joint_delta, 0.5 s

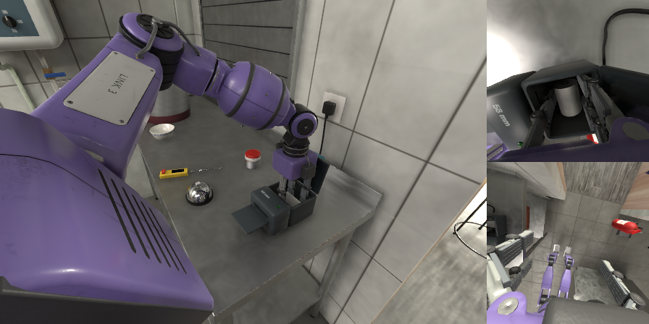R joints 147 50 -87 80 -64 97 -118, 609 10 325, 0 0 -100, 0 -100 0, 128. L joints -39 123 49 97 110 -60 -68, 538 404 40, 0 -4 -100, 100 0 0, 46. Torso joints 347. Camera 173 76 490, 44 71 -56, 85 -53 0

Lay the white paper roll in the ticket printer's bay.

L602455530517500363476502
